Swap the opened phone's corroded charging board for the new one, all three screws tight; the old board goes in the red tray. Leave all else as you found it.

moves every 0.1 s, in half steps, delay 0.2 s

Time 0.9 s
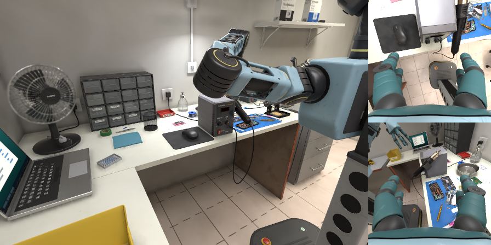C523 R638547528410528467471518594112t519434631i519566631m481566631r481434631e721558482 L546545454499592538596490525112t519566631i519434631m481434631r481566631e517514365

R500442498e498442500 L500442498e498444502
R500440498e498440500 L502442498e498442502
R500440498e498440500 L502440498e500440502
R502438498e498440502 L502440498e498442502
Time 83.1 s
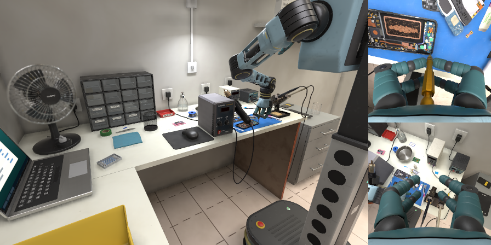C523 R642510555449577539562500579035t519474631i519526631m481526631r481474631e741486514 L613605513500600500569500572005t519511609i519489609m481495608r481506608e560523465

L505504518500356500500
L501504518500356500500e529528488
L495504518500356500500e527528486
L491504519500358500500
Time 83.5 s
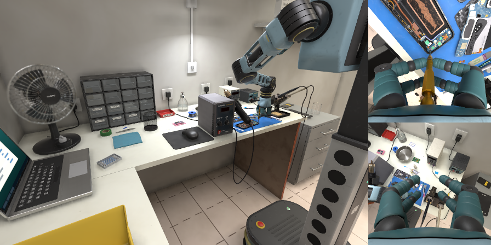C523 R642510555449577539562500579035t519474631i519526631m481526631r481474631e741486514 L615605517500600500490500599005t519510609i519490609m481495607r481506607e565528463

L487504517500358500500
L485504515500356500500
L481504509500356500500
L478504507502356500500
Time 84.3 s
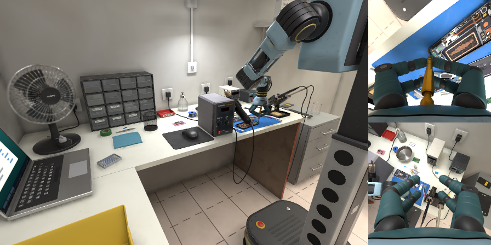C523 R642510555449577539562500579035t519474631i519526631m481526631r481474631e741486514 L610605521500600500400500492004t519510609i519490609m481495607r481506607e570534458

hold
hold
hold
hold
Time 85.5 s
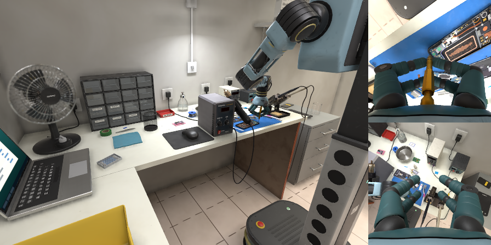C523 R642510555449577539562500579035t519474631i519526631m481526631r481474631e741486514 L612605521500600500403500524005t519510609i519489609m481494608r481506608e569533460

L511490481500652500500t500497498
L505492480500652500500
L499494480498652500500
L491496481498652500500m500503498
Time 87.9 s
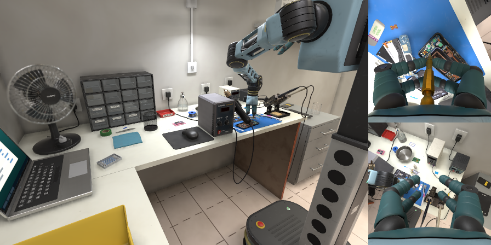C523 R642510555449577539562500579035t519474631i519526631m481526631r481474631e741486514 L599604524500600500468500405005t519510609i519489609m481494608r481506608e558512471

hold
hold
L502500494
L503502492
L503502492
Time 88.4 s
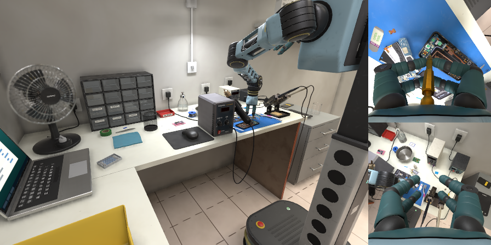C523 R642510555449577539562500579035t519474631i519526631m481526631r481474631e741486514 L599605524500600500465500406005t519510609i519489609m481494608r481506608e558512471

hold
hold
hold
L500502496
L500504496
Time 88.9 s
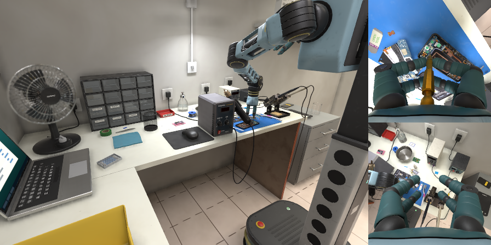C523 R642510555449577539562500579035t519474631i519526631m481526631r481474631e741486514 L599605523500600500465500406005t519510609i519489609m481494608r481506608e558512471

hold
L500502498
hold
hold
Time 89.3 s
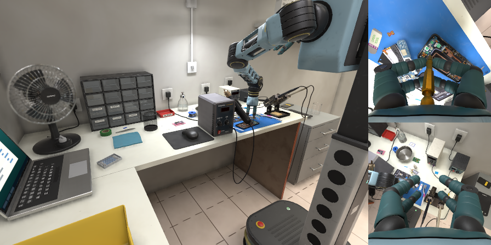C523 R642510555449577539562500579035t519474631i519526631m481526631r481474631e741486514 L600605523500600500465500406005t519510609i519489609m481494608r481506608e558512471

hold
L497502490500454500500t500495497i500507495m500505497r500495497
L497502482500408500500t500495496i500508494m500506496r500494496
L496502476500370500500t500494496i500509494e483516481
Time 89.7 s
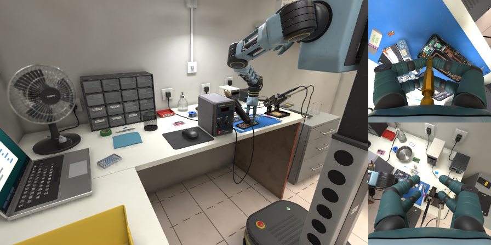C523 R642510555449577539562500579035t519474631i519526631m481526631r481474631e741486514 L600605523500600500465500406005t519510609i519489609m481494608r481506608e558512471

L500502472502354500500
L506502474502348500500
L510502475500346500500
L517502479500346500500
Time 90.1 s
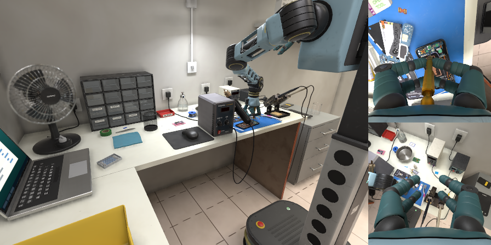C523 R642510555449577539561500579035t519474631i519526631m481526631r481474631e741486514 L599606520500600500530500405004t519510609i519489609m481495608r481506607e556514469

L519502481500346500500
L521502487500348500500
L523502490500348500500
L524502496500348500500
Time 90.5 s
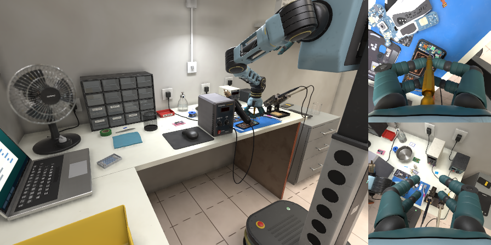C523 R642510555449577539562500579035t519474631i519526631m481526631r481474631e741486514 L602605516500600500595500468004t519510609i519489609m481495608r481506607e555518466

L524502500500346500500
L522502507500346500500
L521502511500346500500
L517502515500346500500
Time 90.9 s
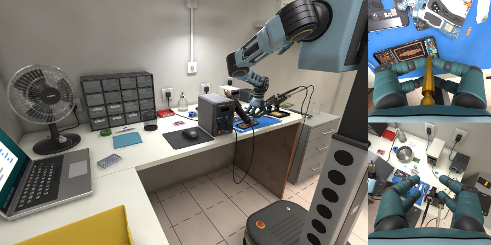C523 R642510555449577539562500579035t519474631i519526631m481526631r481474631e741486514 L606605517500600500588500548004t519510609i519489609m481495608r481506607e558522465

L513502517500346500500
L507502520500346500500
L503502522500346500500
L497502522500346500500
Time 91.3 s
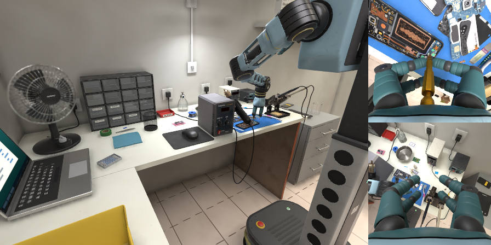C523 R642510555449577539562500579035t519474631i519526631m481526631r481474631e741486514 L609605520500600500523500597004t519510609i519489609m481495608r481506607e562525464

L493502522500348500500
L487502519500348500500
L485502517502348500500
L481502513502346500500
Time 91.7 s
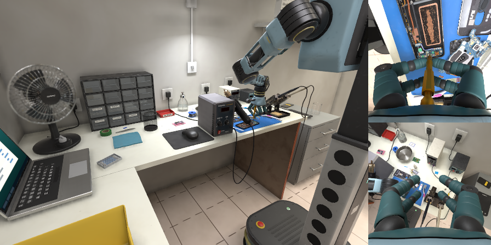C523 R642510555449577539562500579035t519474631i519526631m481526631r481474631e741486514 L608605523500600499453500588004t519510609i519489609m481495608r481506607e565527464

L477502510502346500500
L474502504500346500500
L476502500500354500500e507524480
L482502497500392500500
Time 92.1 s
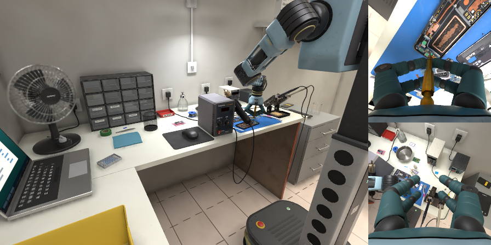C523 R642510555449577539562500579035t519474631i519526631m481526631r481474631e741486514 L605605526500600500401500514004t519510609i519489609m481495608r481506607e568530462

hold
hold
hold
L498502498502496500500
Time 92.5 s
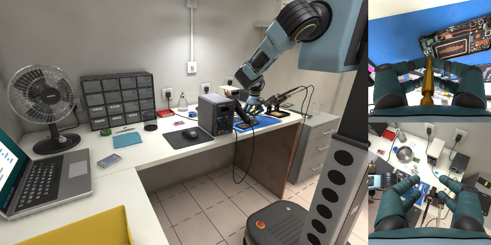C523 R642510555449577539562500579035t519474631i519526631m481526631r481474631e741486514 L603605526500600499405500469004t519510609i519490609m481495608r481506607e568533460

hold
hold
hold
L500498498500500500500
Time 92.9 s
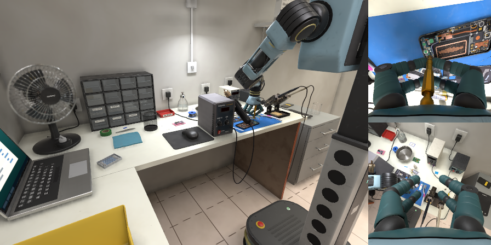C523 R642510555449577539562500579035t519474631i519526631m481526631r481474631e741486514 L603605526500600500406500467004t519510609i519490609m481495608r481506607e568533459

hold
hold
hold
L500502498t500496497i500507495m500505496r500495497
L500502496500502500500t500498499i500503498m500502499r500498499
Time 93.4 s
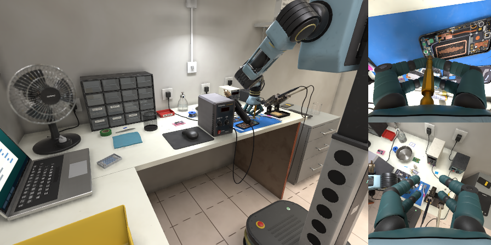C523 R642510555449577539562500579035t519474631i519526631m481526631r481474631e741486514 L603605526500600500406500467004t519510609i519489609m481495608r481506607e568533460

L500504496500504500500t500501500i500499500m500499500r500501500
L500502498500512500500t500503500i500497500m500496500r500504500
L506502498502548500500t500505500i500495500m500494500r500506500
L514502497502592500500m500496500
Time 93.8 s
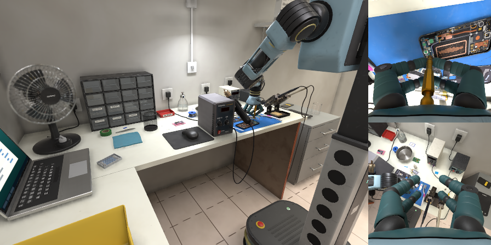C523 R642510555449577539562500579035t519474631i519526631m481526631r481474631e741486514 L603605526500600500405500469006t519511610i519488610m481494608r481507608e568533460

L520502495502626500500t500502500i500498500m500495500r500504500
L522502493500644500500m500496500
L521502487500650500500r500502501
L517502483500652500500m500498501
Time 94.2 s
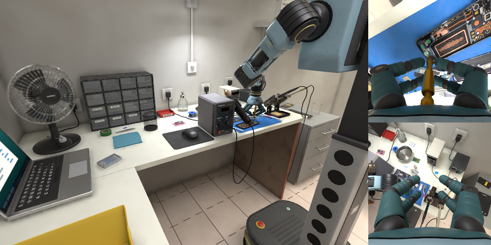C523 R642510555449577539562500579035t519474631i519526631m481526631r481474631e741486514 L605605526500600500401500515014t519515609i519485610m481488608r481512608e567531462

L515502479500652500500
L510502475500652500500
L506502474500652500500i500501499
L500502472500654498500
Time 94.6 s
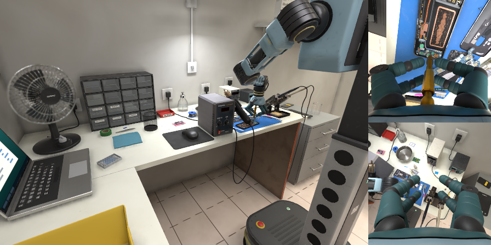C523 R642510555449577539562500579035t519474631i519526631m481526631r481474631e741486514 L608605523500600500444500583014t519515609i519485610m481486609r481514609e565528463

L494502472500654500500
L490502473498654500500
L486502477498652500500
L483504479498652500500
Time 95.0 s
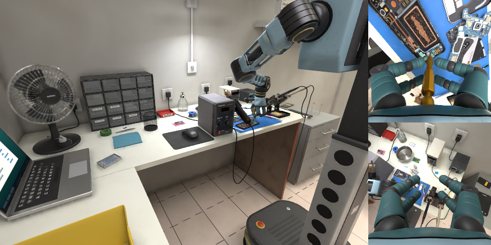C523 R642510555449577539562500579035t519474631i519526631m481526631r481474631e741486514 L609605519500600501523500597014t519515609i519485609m481486609r481514609e561525464

L479502483498652498500
L475502486498652498500
L473502492498652498500
L474502498500652500500
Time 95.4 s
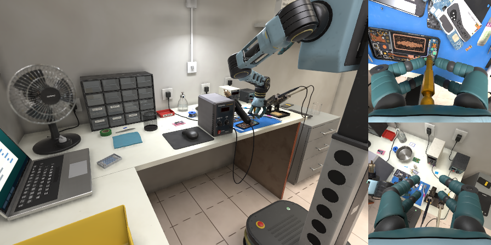C523 R642510555449577539562500579035t519474631i519526631m481526631r481474631e741486514 L607605517499600500582500557014t519515609i519485609m481486609r481514609e558522465

L474502502500652500500
L476502508500652500500
L477502512498652500500
L481504515498652500500
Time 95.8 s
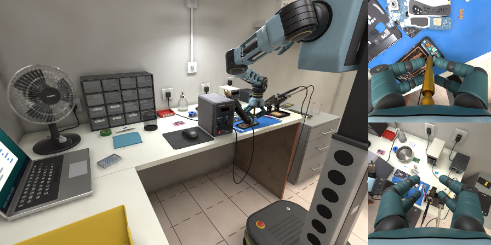C523 R642510555449577539562500579035t519474631i519526631m481526631r481474631e741486514 L602605517500600501595500468014t519515609i519485609m481486609r481514609e555516467

L485502519498652500500
L489502521500654500500
L495502522500654500500
L499502520500646500500
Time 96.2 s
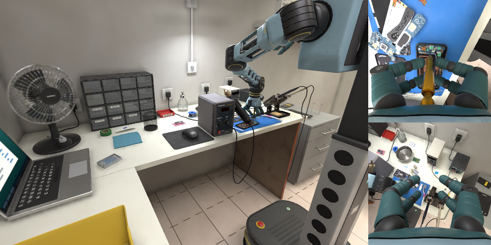C523 R642510555449577539562500579035t519474631i519526631m481526631r481474631e741486514 L600605519500600500550500414014t519515609i519485609m481486609r481514609e555514468

L501502516500606500500
hold
hold
L498502498500508502500
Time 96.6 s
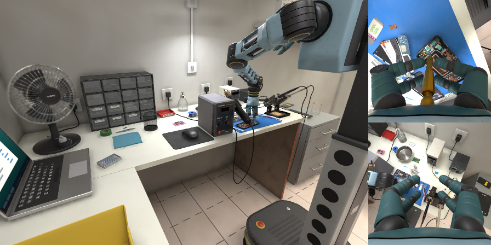C523 R642510555449577539562500579035t519474631i519526631m481526631r481474631e741486514 L600605523501600500471500404014t519515609i519485609m481486609r481514609e558512471

hold
hold
Lt500495500i500505500m500505500r500495500
L500502498500498500500
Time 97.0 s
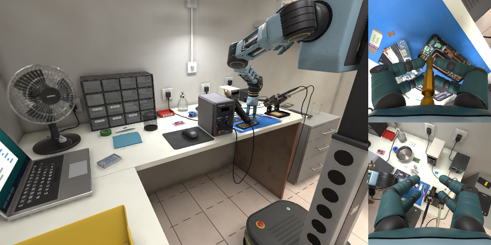C523 R642510555449577539562500579035t519474631i519526631m481526631r481474631e741486514 L600605523500600500465500406014t519515609i519485609m481486609r481514609e558512471

Lt500495500m500505500r500495500
L498504496500496500500t500500499i500499500m500505500r500495500
Lt500500499i500499500m500505500r500495500
L498504494500488500500t500499499i500501500m500503500r500497500
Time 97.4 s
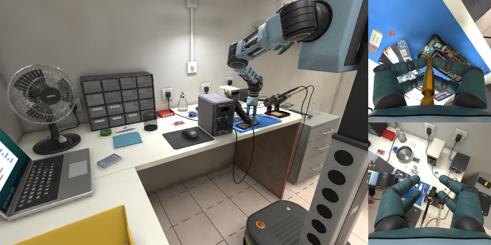C523 R642510555449577539562500579035t519474631i519526631m481526631r481474631e741486514 L600605523500600500466500406007t519511610i519488609m481491609r481509609e558512471

L497502490500450500500t500497499i500505498m500502498r500499498
L497502482500408502500t500495497i500508495m500504495r500496495
L496502476500372502500t500494496i500509494m500506494r500494494
L500502474500356502500
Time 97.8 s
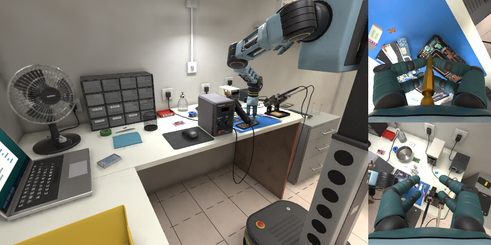C523 R642510555449577539562500579035t519474631i519526631m481526631r481474631e741486514 L599605522501600499478500402006t519511609i519489609m481493609r481507609e558512471

L504502476502350500500e487522481
L510502475500348500500r500495497
L515502479500348500500
L517502483500348500500
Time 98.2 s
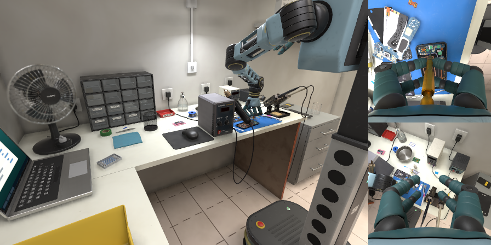C523 R642510555449577539562500579035t519474631i519526631m481526631r481474631e741486514 L600605518500600500560500420005t519510609i519489609m481494607r481506607e555515468

L519502487500348502500
L521502491500348502500
L522502495500346500500
L522502501500346500500
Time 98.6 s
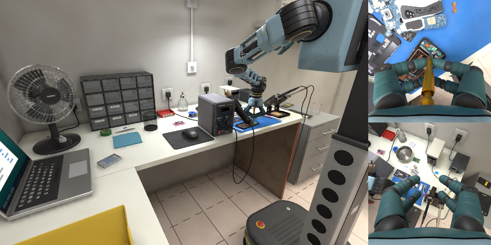C523 R642510555449577539562500579035t519474631i519526631m481526631r481474631e741486514 L603605516500600500599500490005t519510609i519490609m481494607r481506607e555518466

L520502505500346500500
L519502511500348500500
L515502515500348500500
L513502517500348500500
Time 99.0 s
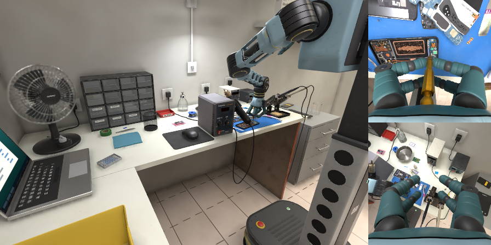C523 R642510555449577539562500579035t519474631i519526631m481526631r481474631e741486514 L606605517500600500581500559005t519510609i519490609m481494607r481506607e557521465

L507502518500348500500
L503502520500348502500
L497502520500348502500
L493502520500346500500
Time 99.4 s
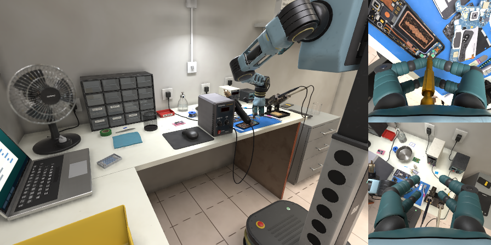C523 R642510555449577539562500579035t519474631i519526631m481526631r481474631e741486514 L608605520500600500502500600005t519510609i519490609m481494607r481506607e563526464

L489502519500346500500
L485502517500346500500
L481502513500348500500
L479502509500348500500
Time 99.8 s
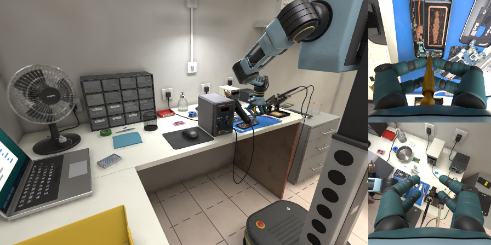C523 R642510555449577539562500579035t519474631i519526631m481526631r481474631e741486514 L607605524500600500427500569005t519510609i519490609m481494607r481506607e566528463

L476502504500348500500
L476502500500354500500
L480502497500394502500
L488502497500438502500
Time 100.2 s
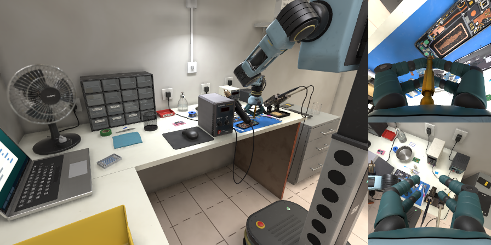C523 R642510555449577539562500579035t519474631i519526631m481526631r481474631e741486514 L604605526501600499400500494005t519510609i519490609m481494607r481506607e567531461

hold
hold
hold
Lt500495497i500508493
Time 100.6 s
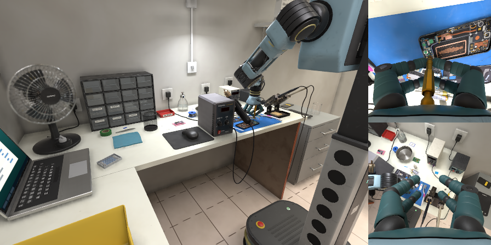C523 R642510555449577539562500579035t519474631i519526631m481526631r481474631e741486514 L603605525500600499405500468005t519510609i519490609m481494607r481506607e567532460

L500498498
hold
hold
hold
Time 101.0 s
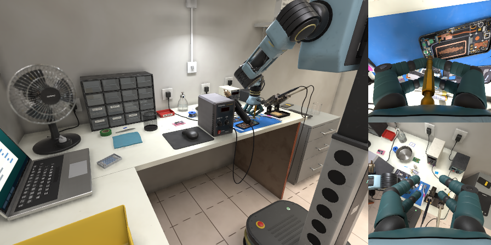C523 R642510555449577539562500579035t519474631i519526631m481526631r481474631e741486514 L603605525500600499405500467005t519510609i519490609m481494607r481506607e567532460

L498502496t500497498i500505496m500503498r500497498
L498502496502502500500t500499500i500501500m500501500r500499500
Lt500502500i500498500m500498500r500502500
L500502498502512500500t500504500i500496500m500496500r500504500
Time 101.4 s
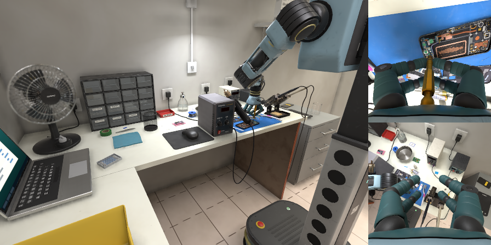C523 R642510555449577539562500579035t519474631i519526631m481526631r481474631e741486514 L603605525500600500405500467005t519511609i519489609m481494608r481506607e567532460

L508504497500548500500t500504499m500496499r500504499
L514504499500592500500t500503500
L520502497500628500500t500501500m500496501r500504501
L522502493500644500500m500496501r500504501
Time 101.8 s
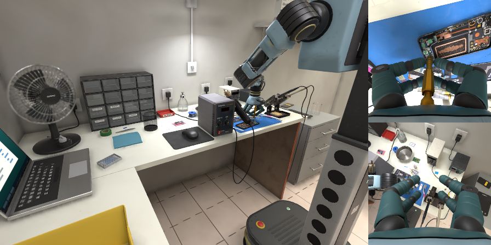C523 R642510555449577539562500579035t519474631i519526631m481526631r481474631e741486514 L604605526500600500401500487013t519515609i519485609m481490607r481510607e567531461

L519502487500650500500r500504502
L517502483500652500500m500498501
L513502479500654500500
L510502475500654498500m500499501
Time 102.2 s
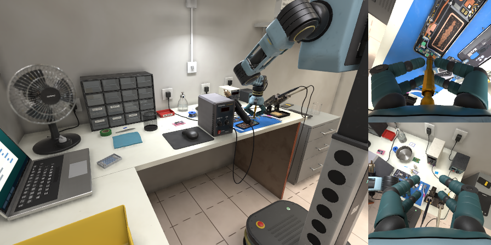C523 R642510555449577539562500579035t519474631i519526631m481526631r481474631e741486514 L607605525500600500415500553013t519515609i519485609m481487608r481513608e567529463

L506502474500652498500
L502504474500652500500
L496504474500652500500
L492502474500652500500
